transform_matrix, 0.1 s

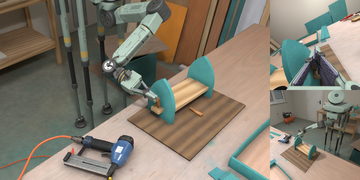R 830 -210 139, 96 21 -17, 12 -90 -41, 0. Base. Camera 1542 -860 884, -64 49 -59, 62 79 0
matrix: 0.240 0.119 0.963 0.830 -0.379 -0.902 0.206 -0.210 0.894 -0.415 -0.172 0.139; gripper: 0.000
base: 0.000 0.000 0.000

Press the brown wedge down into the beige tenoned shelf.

matrix: 0.242 0.121 0.963 0.830 -0.380 -0.901 0.209 -0.205 0.893 -0.416 -0.172 0.140
